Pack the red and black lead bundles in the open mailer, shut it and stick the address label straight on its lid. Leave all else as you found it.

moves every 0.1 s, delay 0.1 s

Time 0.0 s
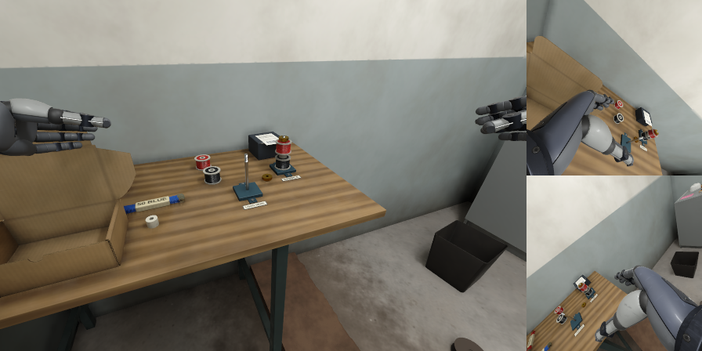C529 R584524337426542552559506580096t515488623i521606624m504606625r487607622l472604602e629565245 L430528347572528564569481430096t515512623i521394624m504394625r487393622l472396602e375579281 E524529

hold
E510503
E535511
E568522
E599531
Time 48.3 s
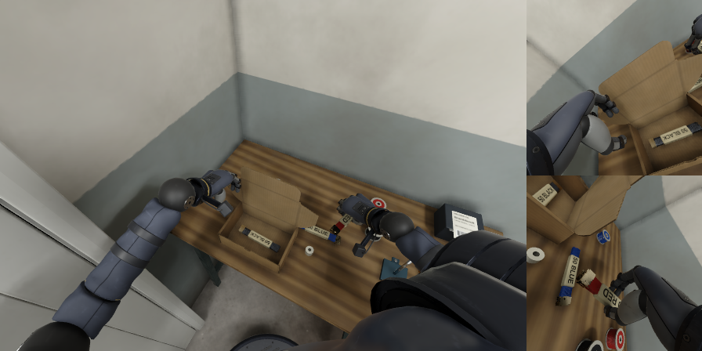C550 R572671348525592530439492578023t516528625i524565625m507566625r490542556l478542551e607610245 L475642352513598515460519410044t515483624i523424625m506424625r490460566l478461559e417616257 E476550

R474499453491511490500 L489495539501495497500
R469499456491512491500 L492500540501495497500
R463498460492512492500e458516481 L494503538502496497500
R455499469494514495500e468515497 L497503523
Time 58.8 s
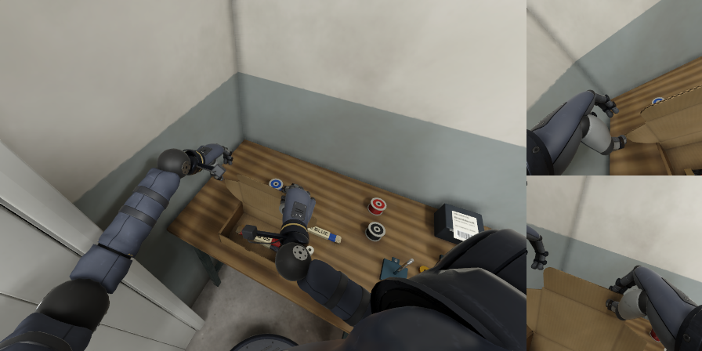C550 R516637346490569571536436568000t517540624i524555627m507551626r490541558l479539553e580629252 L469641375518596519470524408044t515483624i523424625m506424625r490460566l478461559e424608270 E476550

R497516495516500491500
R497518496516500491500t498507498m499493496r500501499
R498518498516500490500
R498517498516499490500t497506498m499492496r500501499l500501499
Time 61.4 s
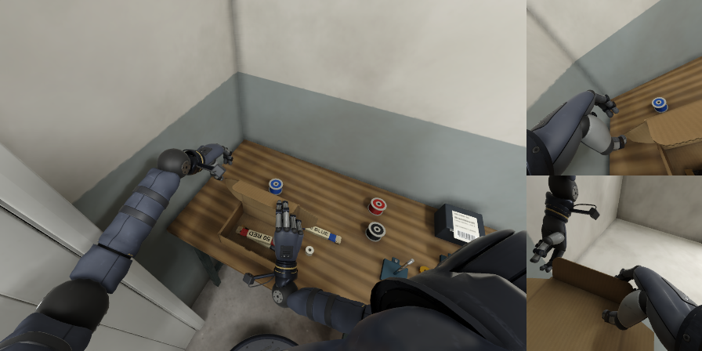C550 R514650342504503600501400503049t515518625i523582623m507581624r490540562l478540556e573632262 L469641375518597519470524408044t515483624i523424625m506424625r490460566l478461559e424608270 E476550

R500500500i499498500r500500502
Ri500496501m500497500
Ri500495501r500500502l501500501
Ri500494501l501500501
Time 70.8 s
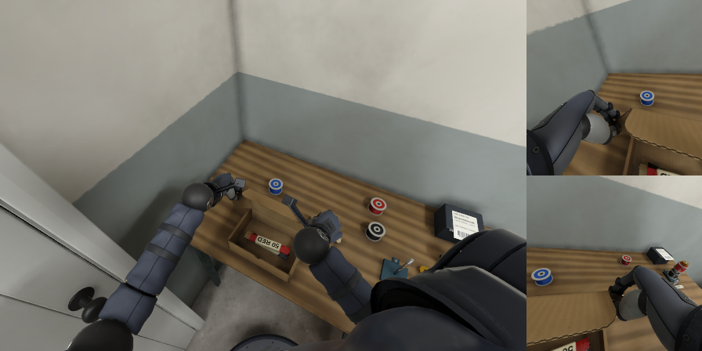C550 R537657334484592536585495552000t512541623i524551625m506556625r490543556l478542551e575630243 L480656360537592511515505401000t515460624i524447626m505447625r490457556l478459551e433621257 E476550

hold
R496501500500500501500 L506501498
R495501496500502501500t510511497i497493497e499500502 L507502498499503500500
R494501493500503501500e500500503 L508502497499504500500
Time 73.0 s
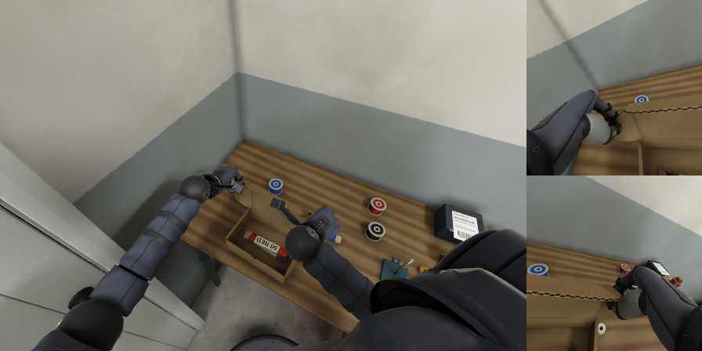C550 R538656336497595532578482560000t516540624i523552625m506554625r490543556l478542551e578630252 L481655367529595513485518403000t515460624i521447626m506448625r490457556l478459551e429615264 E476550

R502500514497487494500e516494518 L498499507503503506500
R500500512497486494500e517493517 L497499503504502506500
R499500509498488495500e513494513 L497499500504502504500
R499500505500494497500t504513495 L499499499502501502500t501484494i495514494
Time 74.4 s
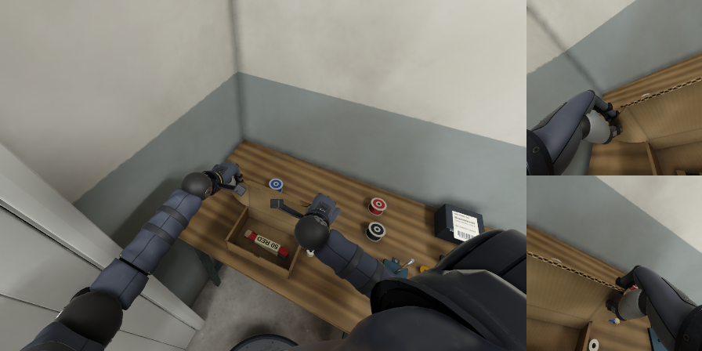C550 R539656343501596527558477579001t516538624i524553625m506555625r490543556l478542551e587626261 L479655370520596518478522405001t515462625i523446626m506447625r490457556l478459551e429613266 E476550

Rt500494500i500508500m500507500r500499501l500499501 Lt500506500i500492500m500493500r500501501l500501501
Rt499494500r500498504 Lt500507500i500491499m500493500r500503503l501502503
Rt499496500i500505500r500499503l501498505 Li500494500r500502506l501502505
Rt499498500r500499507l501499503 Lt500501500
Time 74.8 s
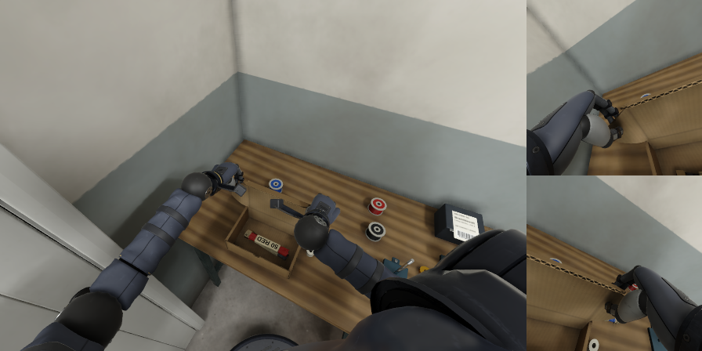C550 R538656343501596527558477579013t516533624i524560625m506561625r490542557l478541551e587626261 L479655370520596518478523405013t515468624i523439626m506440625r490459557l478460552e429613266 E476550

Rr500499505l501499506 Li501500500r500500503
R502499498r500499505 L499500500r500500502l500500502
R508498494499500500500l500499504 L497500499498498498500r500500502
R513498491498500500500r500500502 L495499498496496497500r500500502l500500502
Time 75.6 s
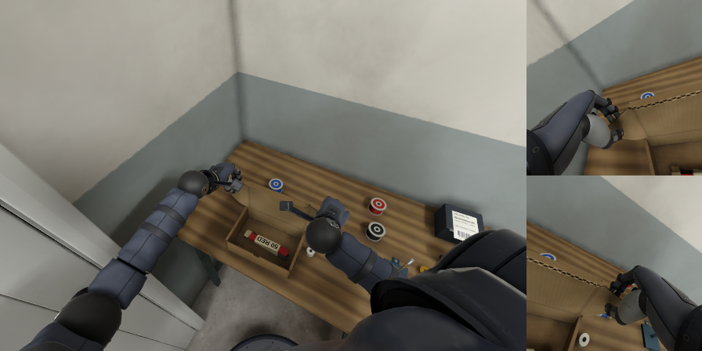C550 R544655339501597524558480579016t516531624i524562625m506562625r490540566l478539559e592623257 L477655369523596513484517403016t515469624i524437625m506438625r490460565l478461558e428613266 E476550

L499500500
R500500500
hold
hold
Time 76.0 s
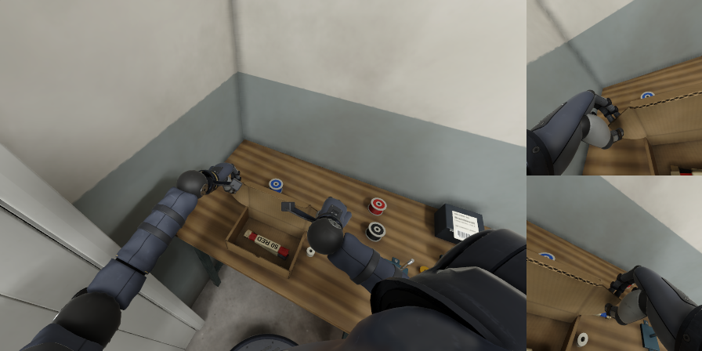C550 R545655339501597524558480579016t516531624i524562625m506562625r490540566l478539559e593623256 L477655369524596513484517403016t515469624i524437625m506438625r490460566l478461559e428613266 E476550

R501500499
hold
hold
Rt499501500i500498500m500497500 Lt500498500i500502500m501502500
Rt499504500i500496500m500495500 Lt500496500i500505500m501504500
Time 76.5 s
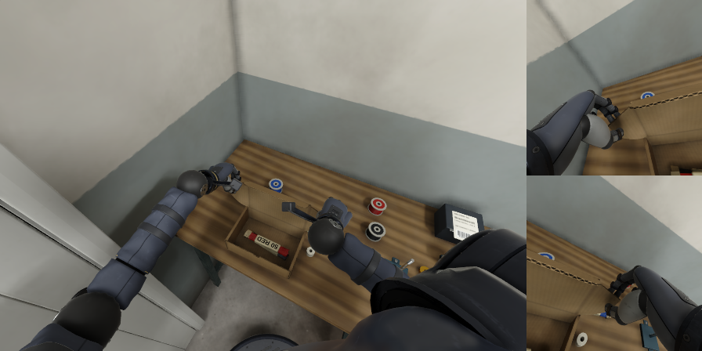C550 R545655339501597524558480579016t516531624i524562625m506562625r490540566l478539559e593623256 L477655369524596513484517403016t515469624i524437625m506438625r490460566l478461559e428613266 E476550

Ri500495500m500495500 Lt500496500
Ri500495500m500495500 Lt500496500i500505500m500504500
Rt500503500i500495500m500495500 Lt500496500i500505500m500504500
Rt500503500i500495500m500495500 Lt500496500i500505500m500504500
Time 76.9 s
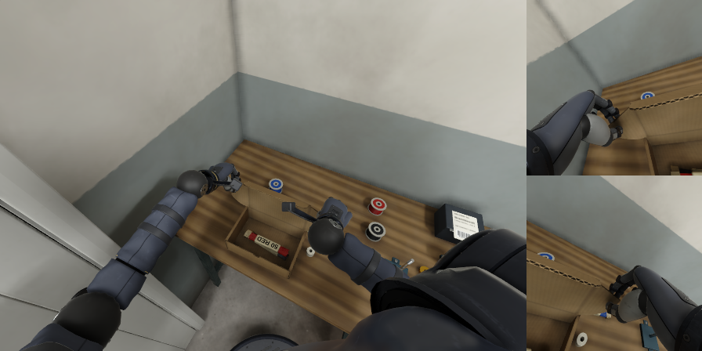C550 R545655339501597524558480579007t515535624i524557625m506556626r490540566l478539559e593623256 L477655369524596513484517403006t515464624i524443626m507443625r490460566l478461559e428613266 E476550

Rt500503501i500495500m500495500 Lt500496500i500506500m500505500
Rt500504501i500496500m500500499 Lt500501500m500505500
Rt501502499i499499499m500497498 Lt500493498i499504498m499502499r500500499
Rt502512495i498495497m499493496r500500498l501500498 Lt502483493i497507496m499505496r500500497l501499498
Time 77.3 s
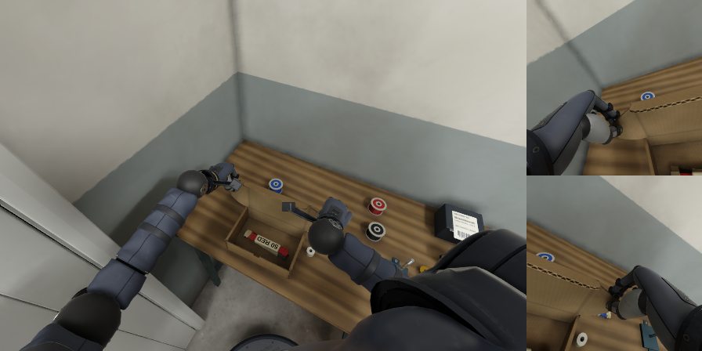C550 R545655339501597524558480579001t515537625i524552626m506554626r490540566l478539559e593623256 L477655369524596513484517403001t515464625i525447626m507448625r490460566l478461559e428613266 E476550

Rt503520490i497491495m499488494r500500497 Lt503473488i497510494m499508494
Rt503524489i498489495m499487493l501501497 Li497511495r500500497l501499497
Ri498490496m499488494r500500497 Lt503477490i497513495m499510495r500500497
R499500498500502502500r500500497l501501498 L499500498498498498500l500500498
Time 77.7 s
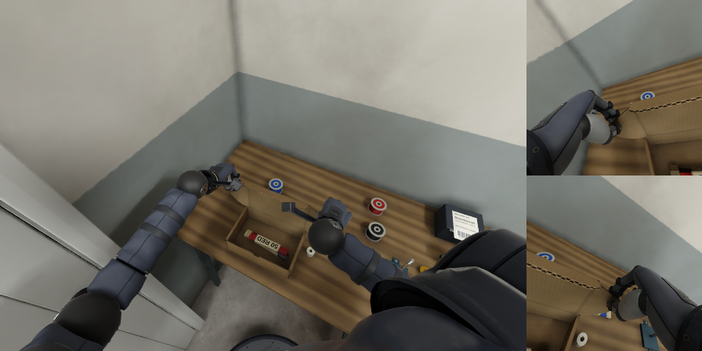C550 R545655339501597523558480579000t515539623i524551624m508552625r490540563l479540557e593623256 L477655369523596513484517403000t515460623i524447625m507447624r490460563l479460557e428613266 E476550

R498501496501505505500l500500498 L499502495496495495500r500500497l500500498
R497502494502506506500r500500497l500500498 L499502492496493493500l500500498
R496502493503506506500 L499503489496493493500r500499497l500499498
R494503492504507506500r500501497l500501498 L501503489496494492500
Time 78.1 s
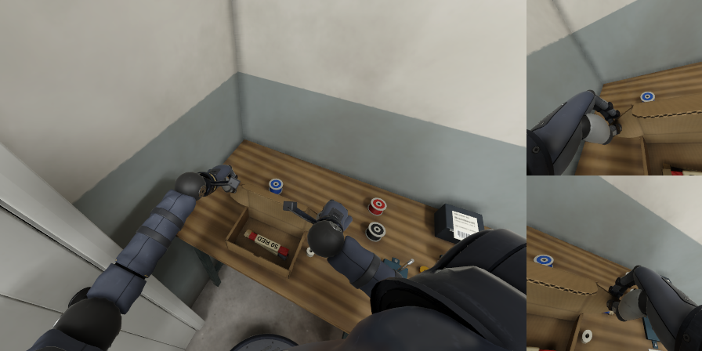C550 R544656337496597525564483575000t515539623i524551625m507552625r490540560l479540554e591624254 L476655367530595511493513401000t515460624i524447626m506448624r490460560l479460554e429615264 E476550

R493503491505508508500e492503486 L502503489496494492500i496513494m499509495r500499498l500499498
R491503491504508509500 L504504489497494494500
R489503493504508510500r500501498l500501498 L506503490498494497500m500507497r500499498l500499498
R486503494503509510500 L508503491497494498500
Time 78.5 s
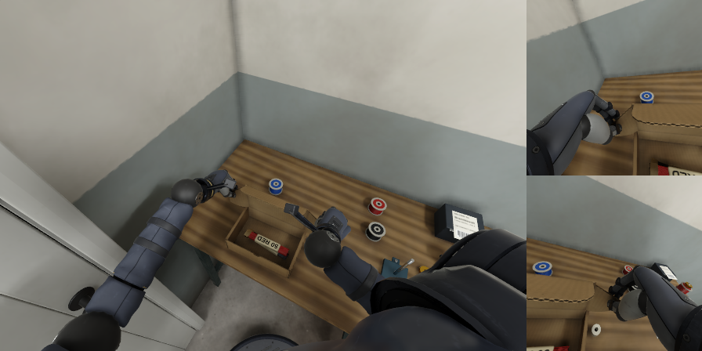C550 R542656334490594532574486565000t514540623i524552625m507552625r490541558l478541553e588625248 L476656363537592510504509401000t515460624i523446626m505449623r490459557l478459552e428618259 E476550

R484503496501509509500 L509503492497495498500
R483502500499509507500i497487495r500501499 L509503493497496499500t502477490i497516493m499505498r499499499
R483502502499509505500i497486494m499492496 L509503493497496499500
R487502503499506503500i497487494r499502499 L508503495498497499500e503502498
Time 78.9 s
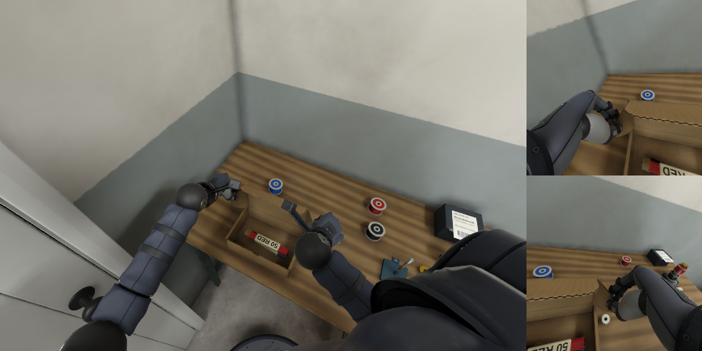C550 R537656332485592535584494553000t517539623i524554626m506549624r490542556l478542551e579628244 L477656360537592510513506401000t517460624i523444626m506450623r490458556l478458551e431621257 E476550

Rt500523490i496486494m499495497
Lt498477490m500502499r500499500
Rt498523490m500497499
R496501502500498501500t498520492i497487495 Lt498481492i498515494
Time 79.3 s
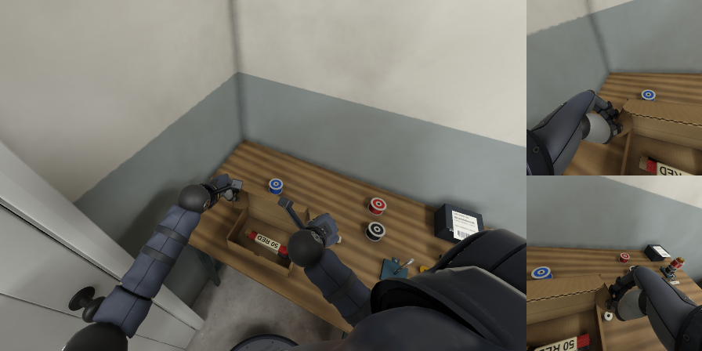C550 R535656332485592536587495549000t518539624i524555626m506548623r489543556l478542551e575630244 L478656359538592511516505401000t518460624i523443626m505451623r490457556l478458551e431621256 E476550

R496501503501496500500t499508497i499494498m500499499 L505502500500505500500t499492497i499507498m500501500
R496500503501493498500t500499500i501500500m500500499 L504501501502509501500t500501500i500499500m500499500r500501500
R494500502501492497500t500498500i501501500m500502500 L505501498503510501500t500502500i500498500m500498500
R490500501501492498500t499497500i500502500m500504501e508498505 L507502494502509500500t500503500i500497500m500496500
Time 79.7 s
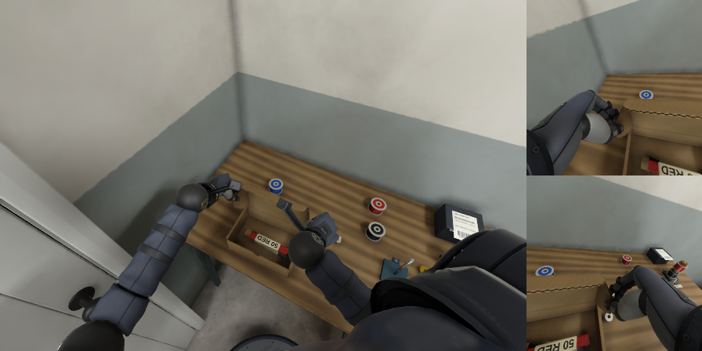C550 R534656332485592536584493554001t520536624i524557627m506548623r489543556l478542551e576629244 L478656359537592510509508401001t519462624i523441627m505451623r490457556l478458551e430621257 E476550

R489501500501492498500t498497499i500503499m500505500 L508502491502508500500t499503499i500497499m500495500
R488501501501491497500t496491499i500510499m500514501r500498504l500499503 L508502491503508501500t497510500i500492499m500487502r500501503l501502502
R488501502501491497500t494481500i500518498m500522502 L508502492503508501500t495520499i501484498m500479502r500501504l500501503
R490500502501492498500t492478499i500518497m500521502r500498507l501498506 L508501494502508500500t494524499i502484497m501480502r500501508l501502505
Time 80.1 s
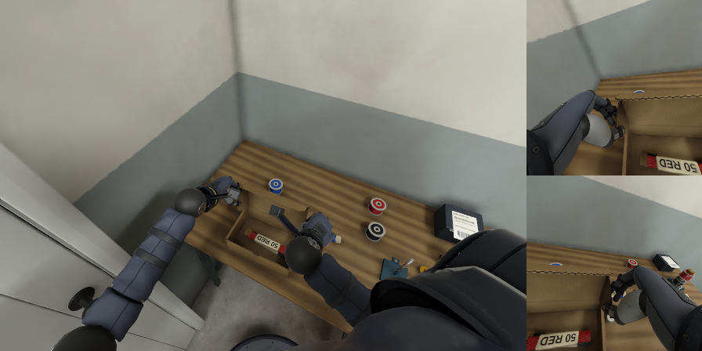C550 R530656332485592535577489563019t520529624i523567626m506558624r490542558l478541552e578629246 L480656356537592510498512401018t519469624i522432626m505441624r490459557l478459552e427621255 E476550

R501490500501491494500t496487500i500514497r500500504l501499503 L500490502505509503500t496515499i502488497r500501506l500501503
R515476498500489489500t499499500i501507498m500506500r500500504l500500503 L491476510508511507500t499503500
R520473502499489486500i501502500l500500502 L490473516510511510500t501496501m500498500r500500502l500500502
R519480508498490486500t501504501i501498501r500500502e522492521 L495480519510510510500i501502501r500500502
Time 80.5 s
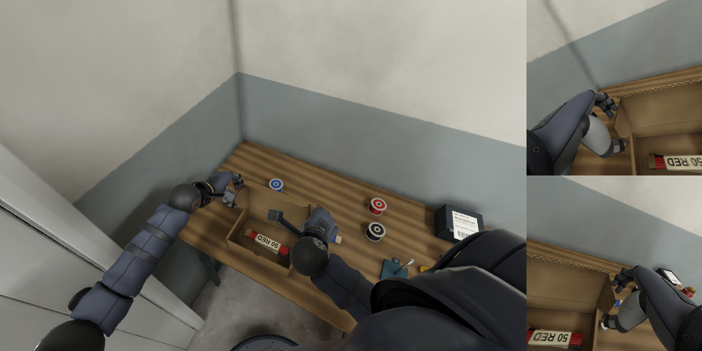C550 R533650331491594534566480572051t514514624i523584623m506576625r490541563l478540557e583627248 L479650358532594514483520403050t514486624i524417623m506425625r490460564l478460556e423618256 E476550

R517488515498490486500i501494502r500500502 L501489522510510510500i500505502
R515494521498490486500i500493502l501500501 L506494525510510510500i500506502l500500502
R514496523498490486500t500501500r500499501 L509496525510510509500
R514496522499490486500 L509496524510510509500
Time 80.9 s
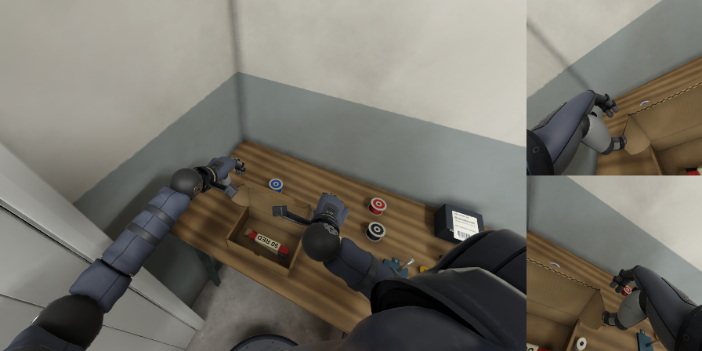C550 R541645338506595531549470582045t515517625i524578625m506576625r490541565l478540559e591624257 L479645369521595524465530411045t515483624i524422625m506424625r490460566l478460558e422612265 E476550

R509497514500493491500r500499501l500499501 L506497515507507506500i500501500l501501501
R503499505 L502498505
L500499500501500500500
R500500499500500500500
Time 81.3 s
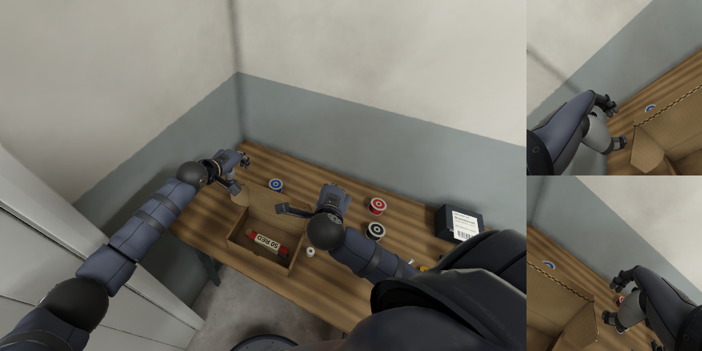C550 R544644343514594531539466586044t515518625i523577626m506576625r490540566l478539560e595621263 L481644374516594530456534417044t515483624i524423625m506424625r490460566l479461560e424607270 E476550

R500500499
R500501500 L500501500
R500509500 L500510501
R500518501 L499520500
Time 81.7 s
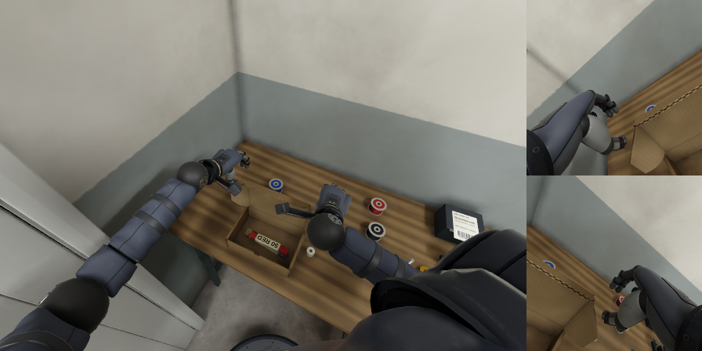C550 R544645343514594531539466586044t515518625i523577626m506576625r490540566l478539560e596621263 L481645374516594530456535417044t515483624i524423625m506424625r490460566l479461560e424608270 E476550

R497519497501498502500e505497494 L499521495498502498500
R492515493503496506500 L500515489497504494500
R488509492503495508500 L501509486496505493500
R486505494503494508500 L505506485496505492500
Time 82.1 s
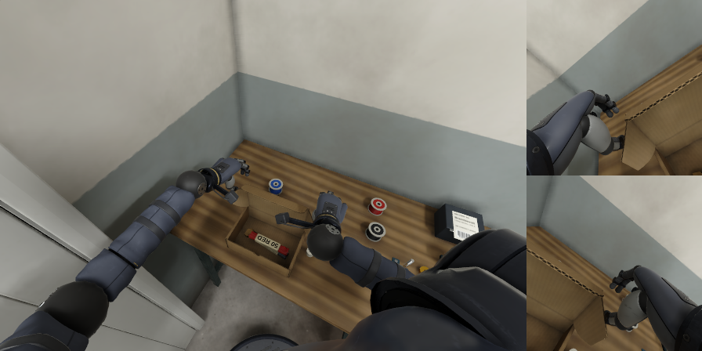C550 R542652342507594534537466586044t514518624i523577626m506576625r490540566l478539560e597620260 L481652371522594527455534418044t515483624i524423625m506424625r490460566l479461560e424609269 E476550

R486504498504494508500 L507504487496505492500
R487503500503495508500 L508503490495505492500
R488503501502496507500t502499500 L509503491496504494500t501500500
R487503500502497506500 L508503491497503496500
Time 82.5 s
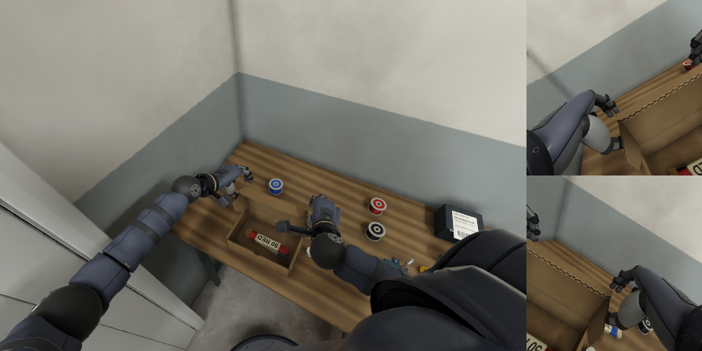C550 R536654341494592538534466588043t513518624i523577626m506576625r490540566l478539560e599619257 L484654366534592519452534419044t513483624i524423625m506424625r490460566l479461560e421609268 E476550

R487505494501499504500 L504506486497502498500
R487508488498500502500t505499500 L499509482497500500500t504500500
R488510485497500501500e493505495 L496511481497500501500t506500501
R490511485496500502500t506499500 L494511483496500502500
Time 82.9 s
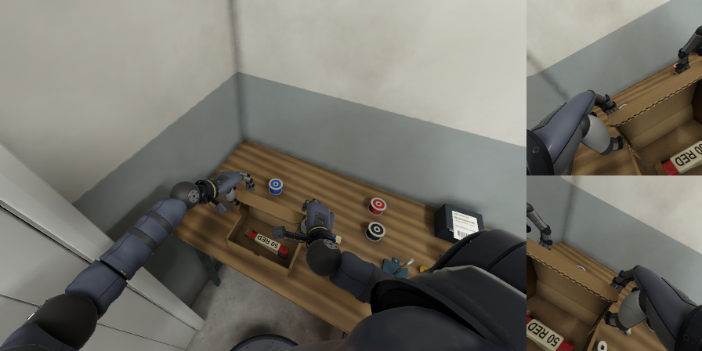C550 R531656338488592537534469589044t513518624i523577626m506576625r490540566l478539560e597620255 L485657360536592514451532419043t512482624i524423625m506424625r490460566l479461560e420611265 E476550

R493512486496501502500 L493512485496500502500t505501501
R494513485496501502500 L493513486496500502500t504501500
R496514485495500501500i500499500 L492514488496500502500i499501500
R497515486495500501500t502500501 L491515489496500503500
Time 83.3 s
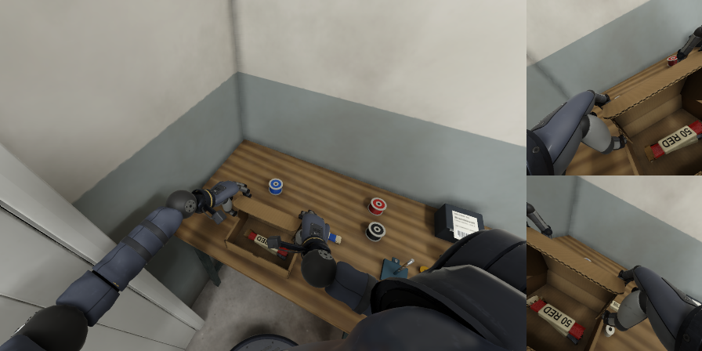C550 R527662331486594532535475590045t516517624i524577626m506577625r490540566l478539560e595621252 L482662353534594509450525417045t516483625i524423625m506423625r490460566l479461560e416613261 E476550

R498517489495500502500 L491517491495500503500i499502500e496499499
R499518490495500502500t501500500 L492519494495499503500t501500500
R500518492495500502500t499506499i500496499m500498499r500500499l501500499 L493518496495499503500t501499500i500503500
R500517494495500502500t499510498i499494499m500496499r500500497l501501498e501499501 L495517496495500503500t500496500i500502500m500502500
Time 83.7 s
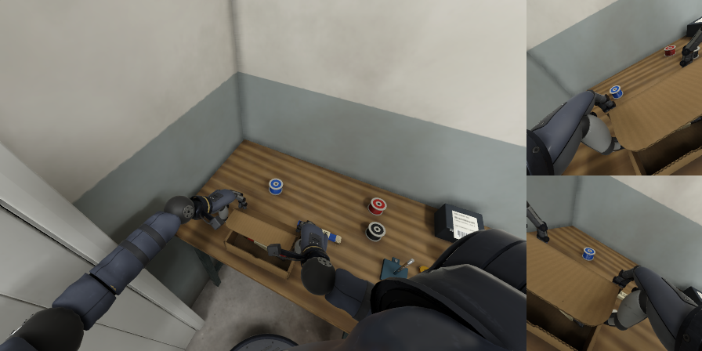C550 R527669326484596525535482592047t516516625i524579626m506576625r490540566l478539560e595621249 L478669350530595502450518415046t517484625i523422625m506423625r490460566l479461560e415613260 E476550

R500515495495500502500t500508499i499495499l501501497e501499503 L496515497496500503500t499491499i500504500m500503499r500500498l500500498
R500513496495500502500i499496500r500500497 L498513497496500502500m500503499r500500497
R500509498r500500497l500500498 L499509498t501493499i499505499m500503499l501500497
Rt501500500r500500497l500500498 L500504500499500501500m500503500r500500497
